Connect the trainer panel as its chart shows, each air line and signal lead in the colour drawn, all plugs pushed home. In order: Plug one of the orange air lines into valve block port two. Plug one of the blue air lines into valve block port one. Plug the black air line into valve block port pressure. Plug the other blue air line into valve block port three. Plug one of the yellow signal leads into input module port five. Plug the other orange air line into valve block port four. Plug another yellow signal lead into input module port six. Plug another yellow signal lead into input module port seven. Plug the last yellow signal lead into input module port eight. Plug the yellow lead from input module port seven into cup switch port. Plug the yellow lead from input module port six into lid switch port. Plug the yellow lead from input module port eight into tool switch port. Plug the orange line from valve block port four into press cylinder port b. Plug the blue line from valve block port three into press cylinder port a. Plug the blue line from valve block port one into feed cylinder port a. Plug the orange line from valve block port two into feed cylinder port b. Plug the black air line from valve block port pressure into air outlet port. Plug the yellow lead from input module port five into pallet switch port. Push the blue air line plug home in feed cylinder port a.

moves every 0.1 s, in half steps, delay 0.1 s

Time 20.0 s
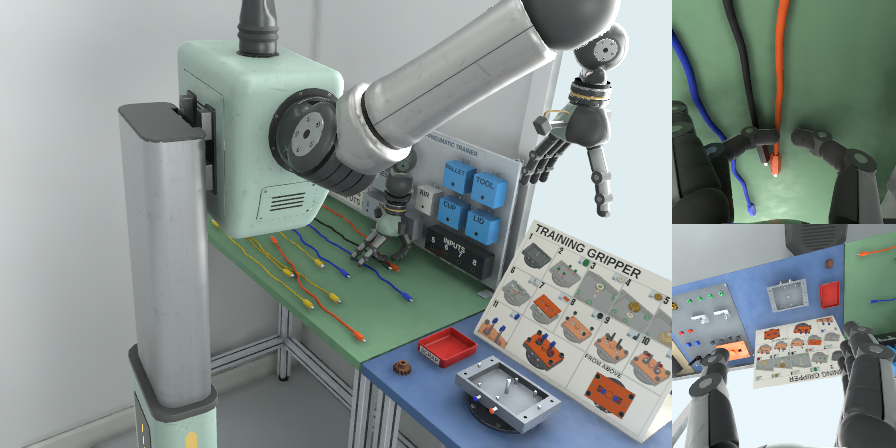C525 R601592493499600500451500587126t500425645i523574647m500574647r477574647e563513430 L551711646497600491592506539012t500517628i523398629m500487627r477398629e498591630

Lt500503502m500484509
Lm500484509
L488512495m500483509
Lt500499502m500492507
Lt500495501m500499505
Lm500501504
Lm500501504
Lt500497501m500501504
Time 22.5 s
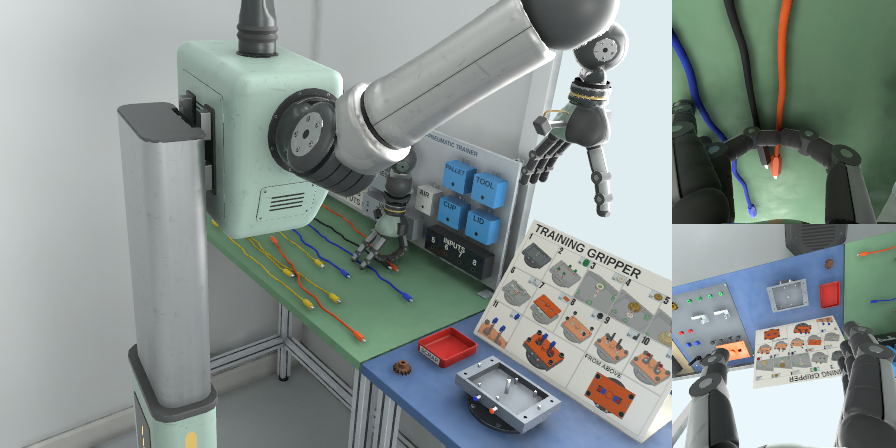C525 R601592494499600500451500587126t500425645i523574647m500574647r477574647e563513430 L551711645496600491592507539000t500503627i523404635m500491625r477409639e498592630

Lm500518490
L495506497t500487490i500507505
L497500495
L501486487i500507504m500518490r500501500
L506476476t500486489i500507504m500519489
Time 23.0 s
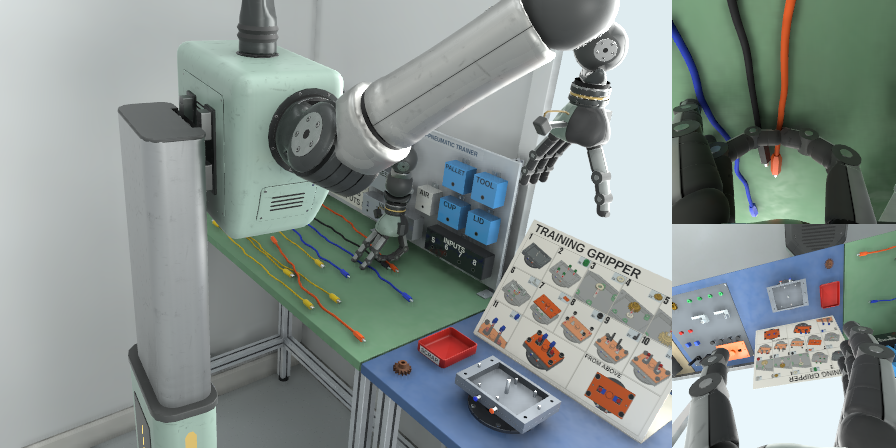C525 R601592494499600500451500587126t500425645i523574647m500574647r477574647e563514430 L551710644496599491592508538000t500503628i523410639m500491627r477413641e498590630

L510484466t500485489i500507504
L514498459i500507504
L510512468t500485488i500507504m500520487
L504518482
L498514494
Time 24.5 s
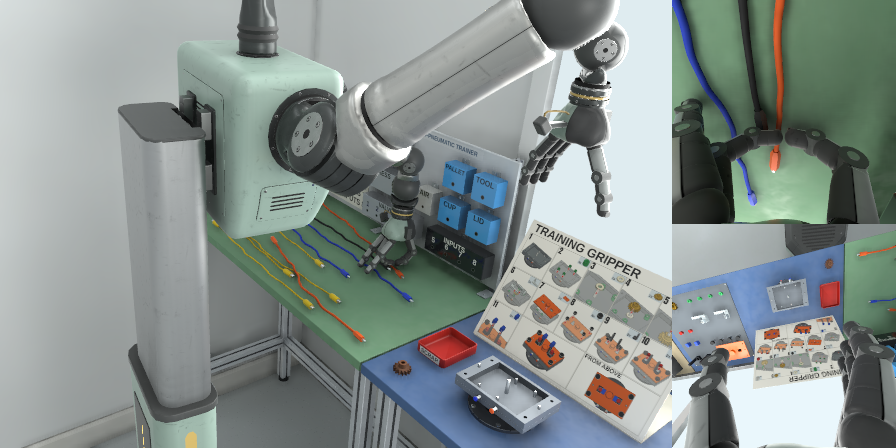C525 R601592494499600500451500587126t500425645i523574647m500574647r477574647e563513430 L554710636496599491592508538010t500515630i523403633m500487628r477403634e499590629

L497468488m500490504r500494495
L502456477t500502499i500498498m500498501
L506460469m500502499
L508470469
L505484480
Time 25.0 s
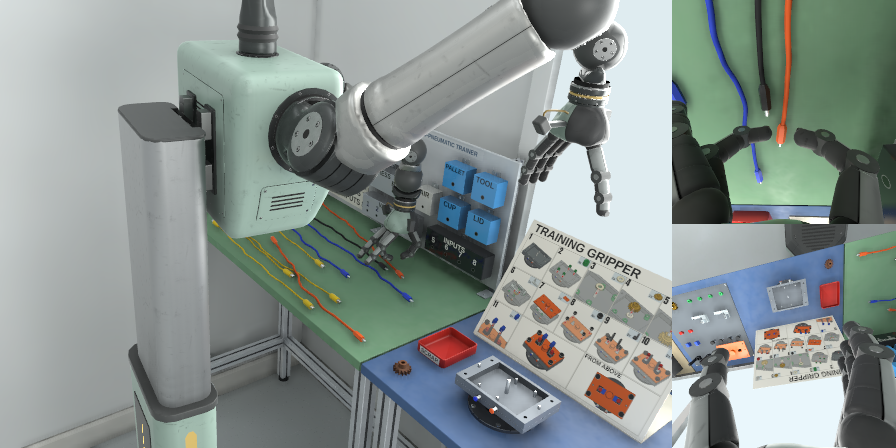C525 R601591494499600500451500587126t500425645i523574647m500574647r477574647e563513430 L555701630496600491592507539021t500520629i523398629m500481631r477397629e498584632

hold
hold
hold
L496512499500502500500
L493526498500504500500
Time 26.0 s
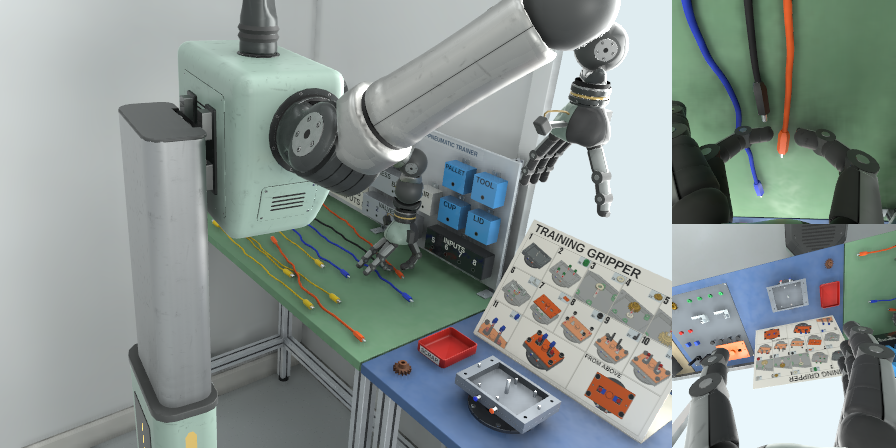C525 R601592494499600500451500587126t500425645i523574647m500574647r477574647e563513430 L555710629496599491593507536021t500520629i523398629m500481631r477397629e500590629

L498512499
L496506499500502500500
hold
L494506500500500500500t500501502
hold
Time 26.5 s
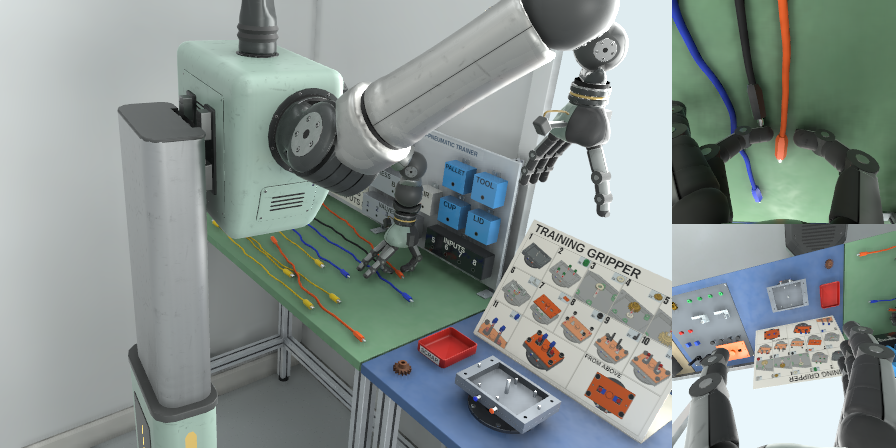C525 R601592494499600500451500587126t500425645i523574647m500574647r477574647e563513430 L556711629497600491593506535020t500519627i523398629m500481631r477397629e500591628

Lm500501500
Lt500501502m500502500
Lt500497502m500505500
Lm500505500
Lm500505500
Lt500497501m500505500
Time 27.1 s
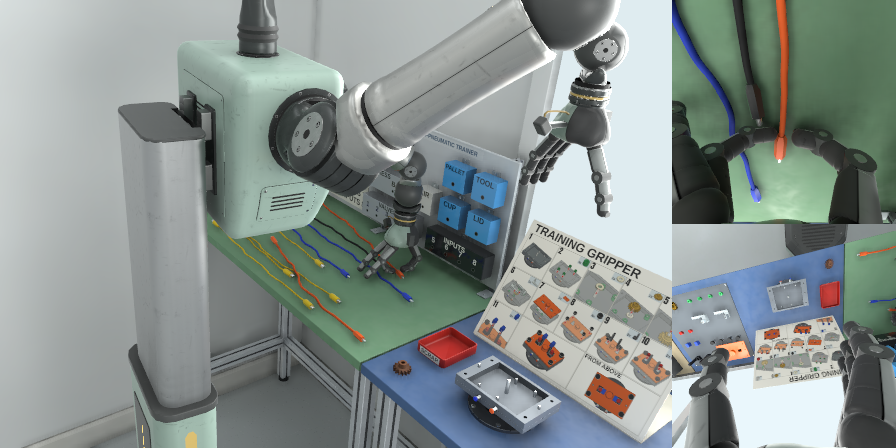C525 R601592494499600500451500587126t500425645i523574647m500574647r477574647e563513430 L556711629497600492593506535012t500516628i523398629m500486631r477397629e500591628

L491504498m500505500
Lt500497501m500505500
Lt500497501m500505500
Lt500499500m500504498
Lt500494496i500504503m500513491r500503502
Lt500490494i500506505m500518488r500506505
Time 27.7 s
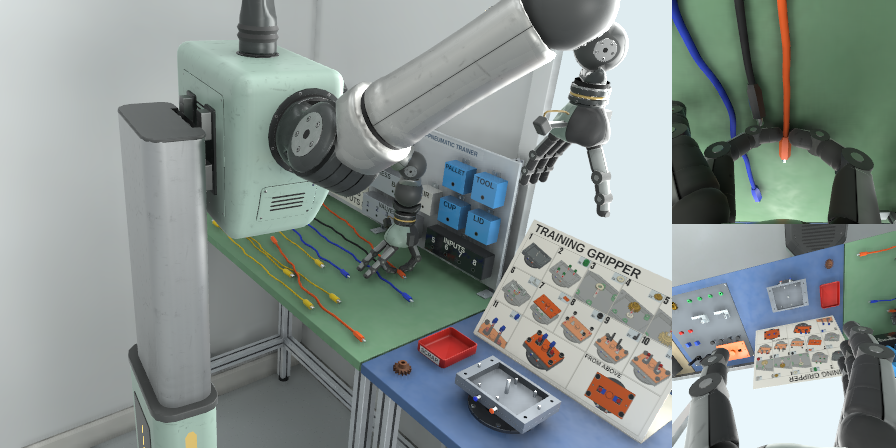C525 R601592494499600500451500587126t500425645i523574647m500574647r477574647e563513430 L556711629497600491593506535005t500514628i523398629m500491631r477397629e500591628

Lt500492497i500506505m500513492r500506505
Lt500495499i500505504m500509496r500506505
Lt500498500i500505504m500505498r500505504
Li500503502r500502501
Li500501501r500499499
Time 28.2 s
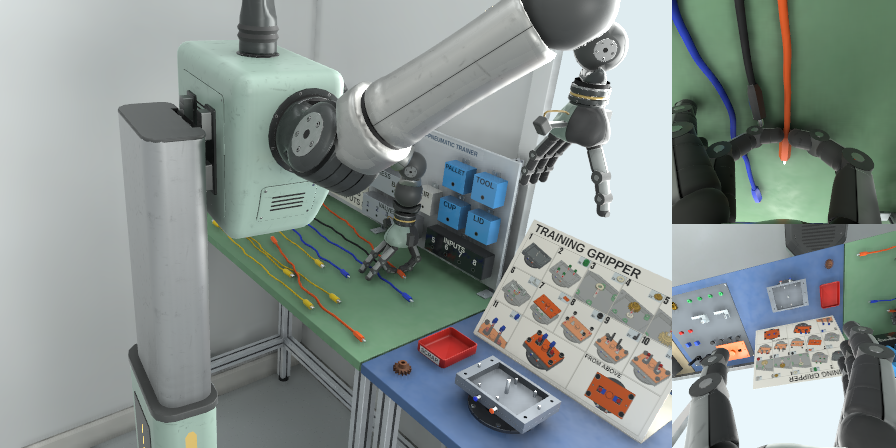C525 R601592494499600500451500587126t500425645i523574647m500574647r477574647e563513430 L556711629497600491593506535004t500514628i523406635m500492630r477406636e500591628

L496500499
L494486500i500499500
L494470500
L498458499t500497499
L498460499t500496499i500499499m500506497r500502501
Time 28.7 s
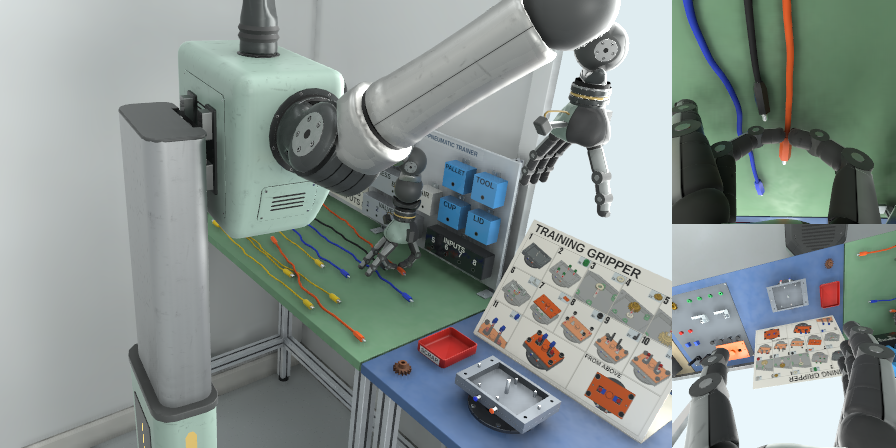C525 R601592494499600500451500587126t500425645i523574647m500574647r477574647e563513430 L555705629496600491593506535002t500513628i523404635m500494630r477405635e498587631

L498474499i500500499r500504503
Lt500495498i500501501m500507496r500506504
L498498499t500494497i500501500m500508495r500506504
Lm500509495r500506503
L496498499t500494497i500501500m500510494r500505503
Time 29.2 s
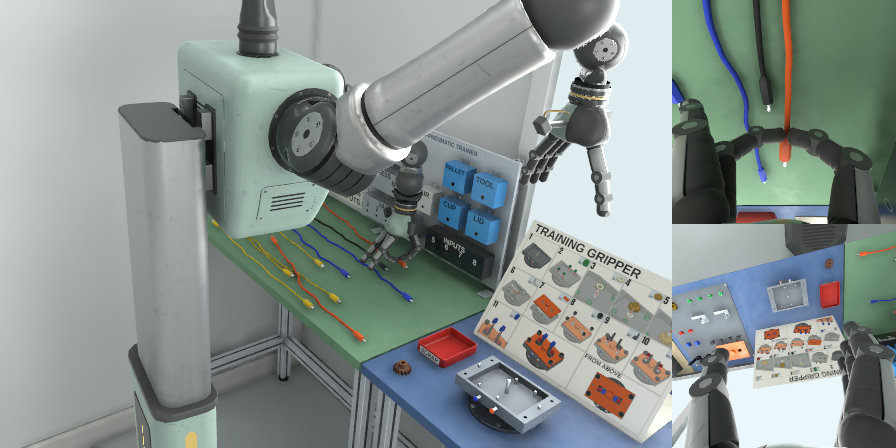C525 R601592494499600500451500587126t500425645i523574647m500574647r477574647e563513430 L555703629496600491593507535001t500513628i523409639m500494630r477412640e498585632

L483488498500492500500t500493497m500511494r500505503
L469476500500482500500t500493496i500499499m500512493r500505503
L448464506501468498500t500492496i500498499r500506503
L435456511501454498500e426472549
L437460527500448500500
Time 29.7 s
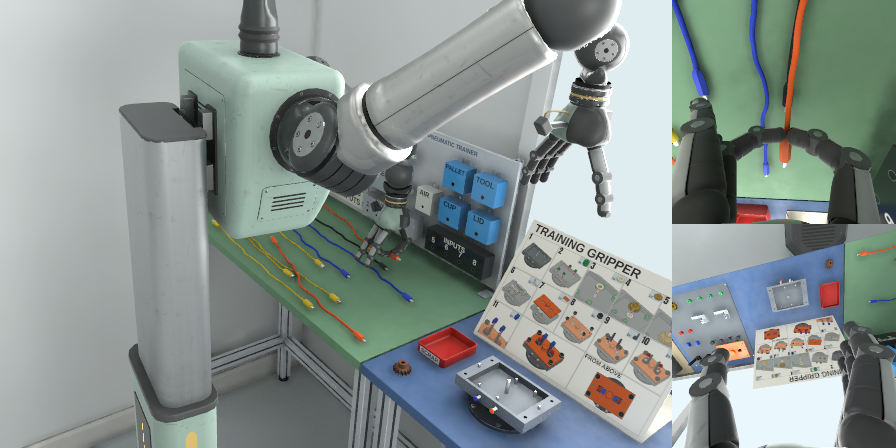C525 R601592494499600500451500587126t500425645i523574647m500574647r477574647e563513430 L545696630499600492582505556001t500512629i523412641m500494631r477419644e485580641

L448470539500446500500t500490494i500499499m500515490r500502501
L458478546502446499500m500516489
L463480547502446499500t500492495m500513492
R499500498 L461480550502446499500t500490494m500515490
L461480550502446499500t500492495m500513492r500501501
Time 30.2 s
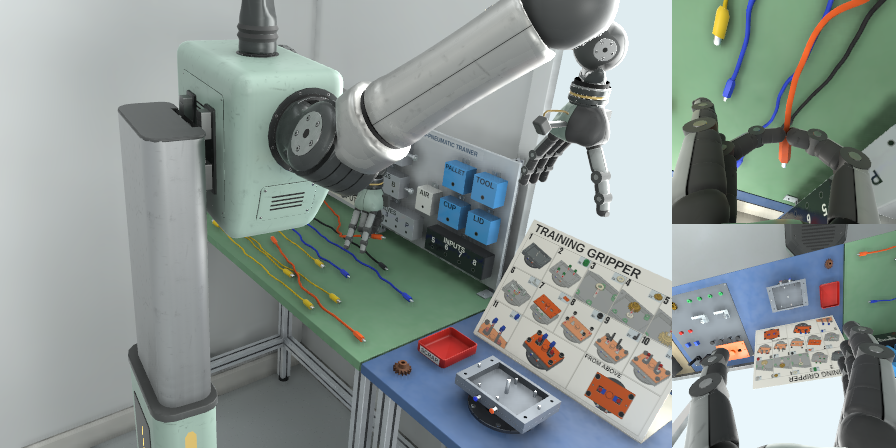C525 R601592494499600500451500587126t500425645i523574647m500574647r477574647e563513430 L534689643504600494544504590000t500512629i523415643m500494631r477421645e467578648

L462480552502446499500
L464482553502446499500t500491495m500514491r500501500
L469488556502446499500t500492496m500513492
L476494558502444499500t500492495
L480500557502446501500e494498500
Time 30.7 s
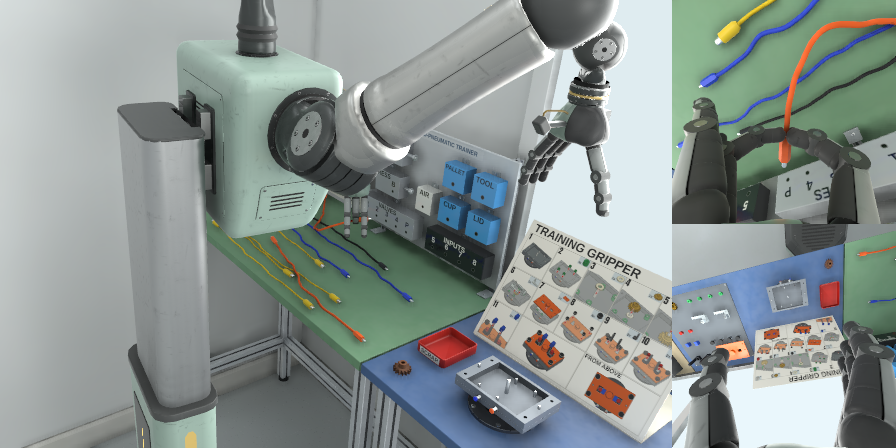C525 R601592494499600500451500587126t500425645i523574647m500574647r477574647e563513430 L525686659507600498492502600000t500512629i523416643m500494631r477423645e456578650

L484502556504448501500
L496512547504454501500t500490494m500516489
L503528534502460501500t500491494m500515490r500501501
L515536525502468499500t500492495m500513491
L520540520502474499500
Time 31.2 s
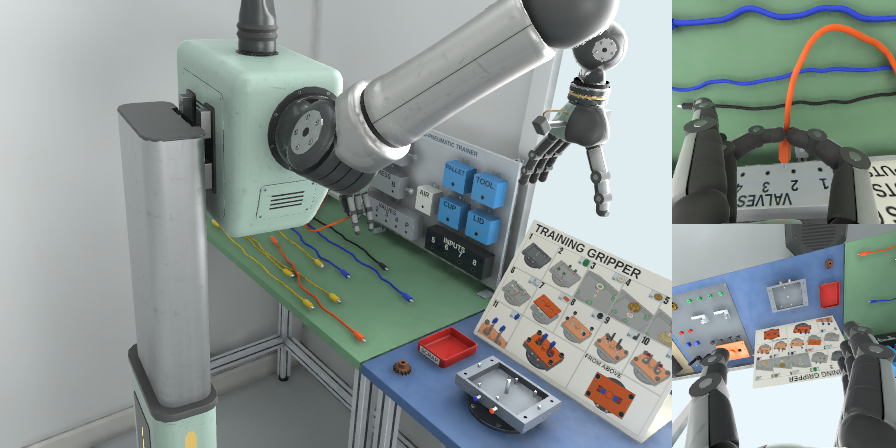C525 R601592494499600500451500587126t500425645i523574647m500574647r477574647e563513430 L525692671506600503452500588000t500512629i523416643m500494631r477423645e460581649

L518532512502482499500
L510518506502488499500t500491494m500515490r500499499
L505506503t500492495m500514491
hold
hold
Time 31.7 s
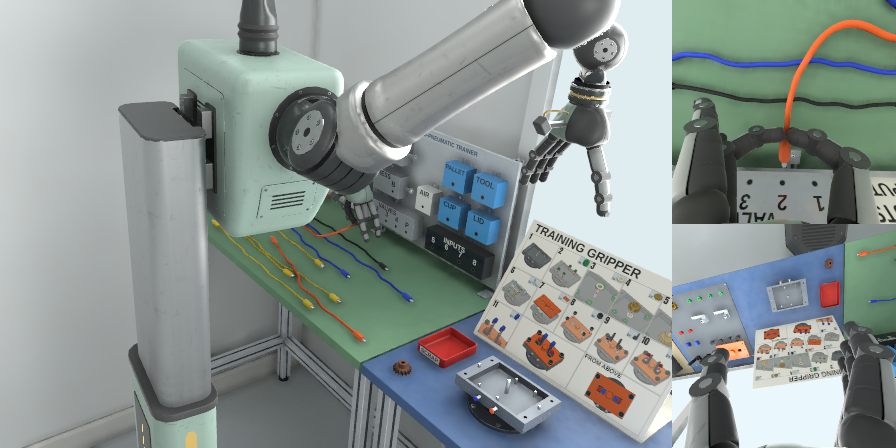C525 R601592494499600500451500587126t500425645i523574647m500574647r477574647e563513430 L528697674506600504444500583000t500512629i523416643m500494631r477422645e465585647

L497498497
L499498498
L507496504
L513492509
L518490512
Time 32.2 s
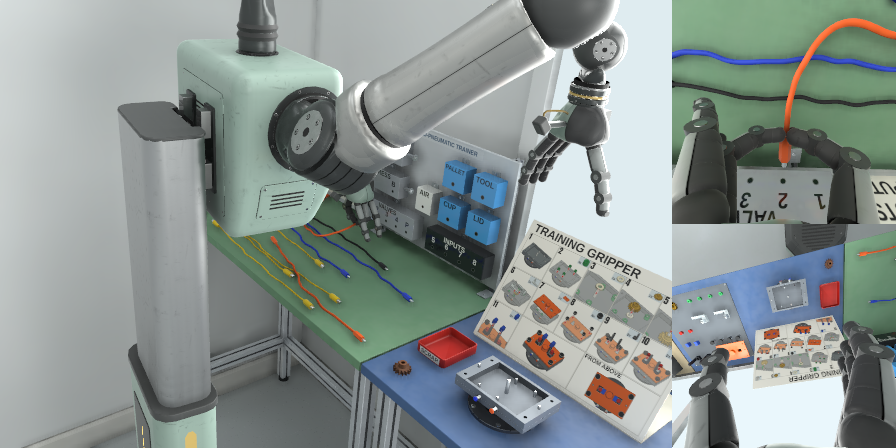C525 R601592494499600500451500587126t500425645i523574647m500574647r477574647e563513430 L529696675506600504444500583000t500512629i523416643m500494631r477422645e467585647

L520490511
L517494510
L511498510
L508502508
L508502506
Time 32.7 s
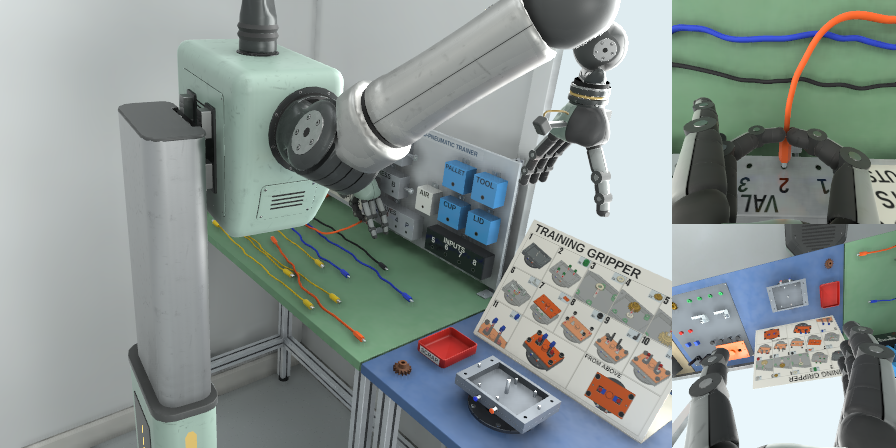C525 R601592494499600500451500587126t500425645i523574647m500574647r477574647e563513430 L534696678506600504444500583000t500512629i523416643m500494631r477422645e473586645

L507496502
L502488501502500499500
L502484501503500495500
L504484501504500493500t500490494m500516489
L504488501t500488493m500518487
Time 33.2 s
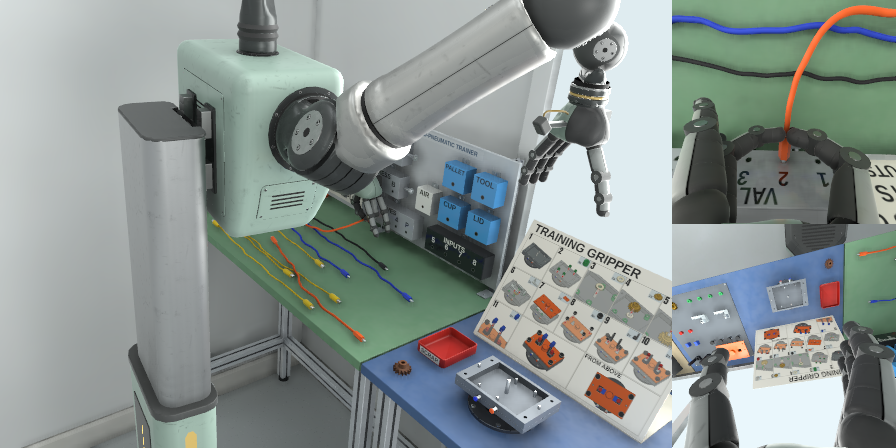C525 R601592494499600500451500587126t500425645i523574647m500574647r477574647e563513430 L535694679508600505444500583000t500512629i523416643m500494631r477422645e471585645

Lt500487491m500521485
Lt500485490m500523482
Lt500484489m500525480
Lt500483487m500526478
hold
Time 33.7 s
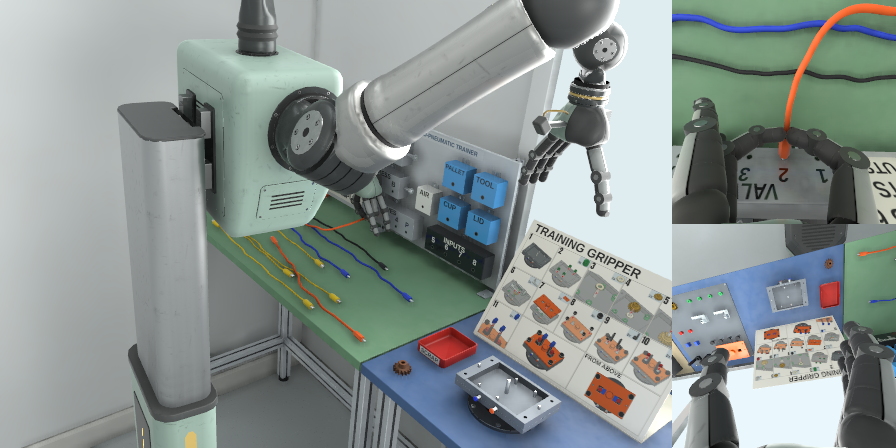C525 R601592494499600500451500587126t500425645i523574647m500574647r477574647e563513430 L535694679508600506444500583000t500512630i523416643m500494631r477422645e471585645

hold
L507496502505500495500
L512496505506500490500
L514494507506500490500
L517492508
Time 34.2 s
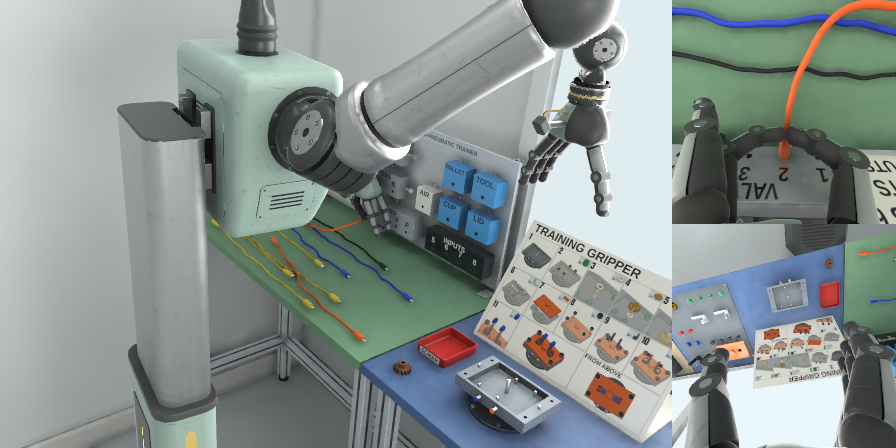C525 R600591494499600500451500587126t500425645i523574647m500574647r477574647e563513430 L535695679512599509444499583000t500512630i523416643m500494631r477422645e468585646

L519490507
L519490507
L519492507
L517494508
hold
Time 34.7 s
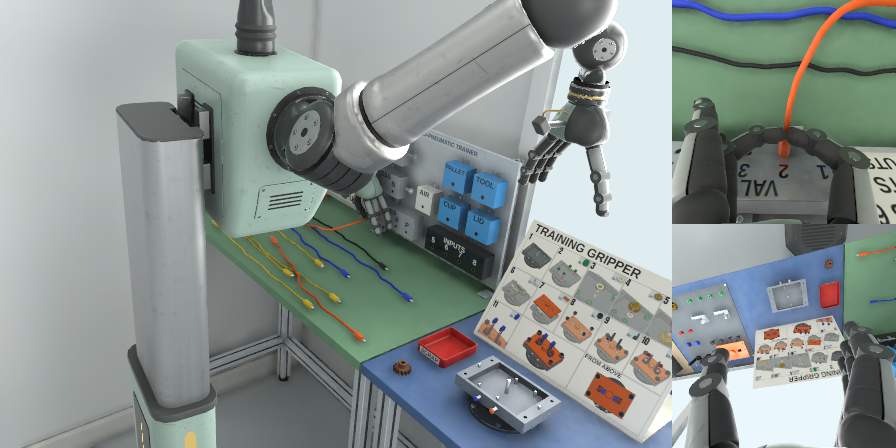C525 R601592494499600500451500587126t500425645i523574647m500574647r477574647e563513430 L536695680512599509444499583000t500512629i523416643m500494632r477422645e470586646

hold
L509494504t500483488m500526479
L507494502t500488491i500492495m500518485r500494497
L504494499t500499498i500486490m500502495r500483491
L499490496t500507499i500488491m500489499r500480488
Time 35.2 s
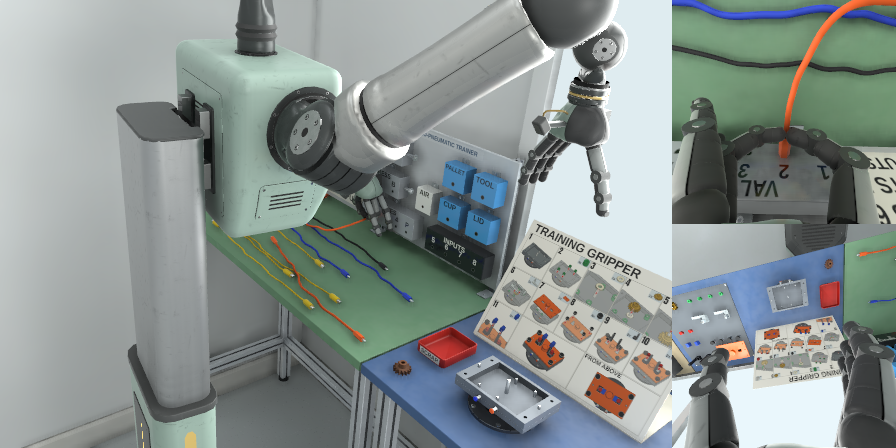C525 R601592494499600500451500587126t500425645i523574647m500574647r477574647e563513430 L536695680513599509444500583001t500512629i523408638m500493631r477411640e469586646

L494474493t500509499i500487490m500487499r500484489
L487458489500500500500t500509500i500490492m500487500r500489492
L482452472498504501500t500505500m500494500
L479458454498510501500t500501500i500496496m500499500e470470510
L475470428500516500500
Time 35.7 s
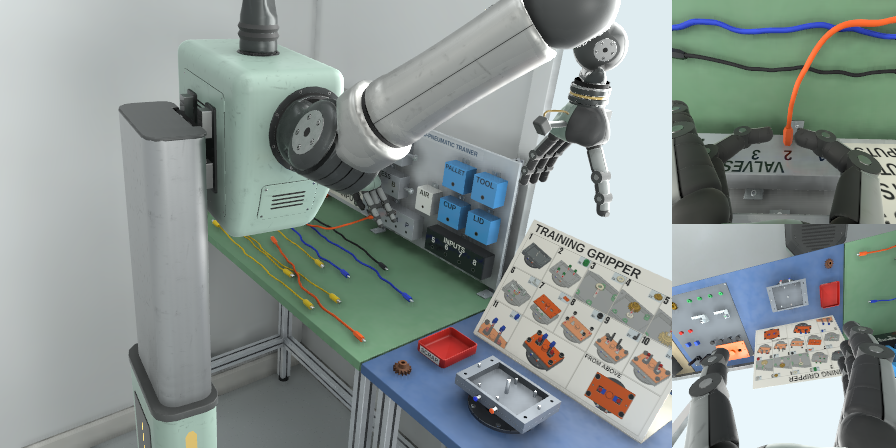C525 R601592494499600500451500587126t500425645i523574647m500574647r477574647e563513430 L534685674513599508447500585022t500520628i523398629m500481630r477398630e461579649

L473482408498520501500
L481492404497528503500
L494496406497536503500
L511504416497544503500
L524508427497550503500
